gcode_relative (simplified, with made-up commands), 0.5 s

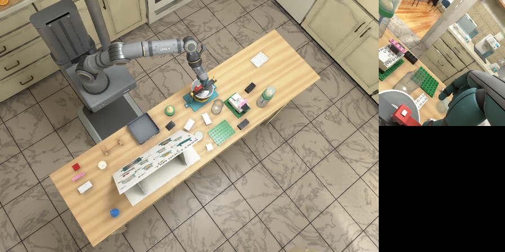R 454 413 212, 5 -1 -100, 100 -7 5, 26, tips 12 13 105, 12 66 106, 6 37 62. Base. Camera 900 -102 1500, -22 24 -95, 59 80 7

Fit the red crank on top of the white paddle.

G91 G1 X19.8 Y-78.2 Z40.7 A13.2 B4.2 C-11.5 S40.7
M100 (thumb) 0.0 -4.7 -0.8
M100 (index) 0.0 4.6 0.0
